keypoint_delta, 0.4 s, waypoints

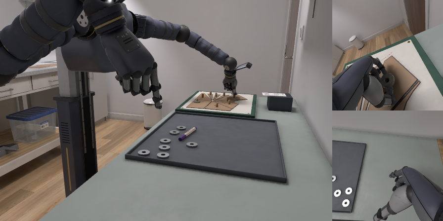R -59 108 580, -8 84 54, 74 41 -53, 72, tips 15 -12 123, 15 106 124, 6 44 75, -10 40 66, -21 39 60. L 400 324 1587, 17 98 -1, -11 0 -99, 20, tips 17 -22 106, 17 -70 108, 7 -44 65, -10 -41 58, -22 -41 52. Base. Camera 363, 0 26 97, 100 0 0

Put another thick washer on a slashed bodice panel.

R500500500t500500500i500500500m500500500r500500500l500500500 L500521500502499505501499496t500498500i500502500m500500500r500499499l500500500 B500500500
